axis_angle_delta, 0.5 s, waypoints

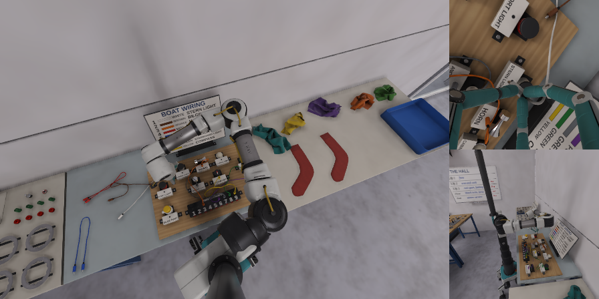R 478 -13 180, 34 -7 -94, 92 -20 34, 7, tips 0 -15 200, 7 1 199, -8 2 199. Base. Camera 33 -43 1099, 38 -27 -89, -59 -81 0

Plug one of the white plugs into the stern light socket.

position: 2.2 -4.6 -7.5; rotation: -0.24 -0.96 -0.12 21.6; gripper: 0.0; thumb: 0.0 0.0 0.0; index: -1.1 -0.2 -0.4; middle: 1.1 -0.2 -0.4
base: 0.0 0.0 0.0
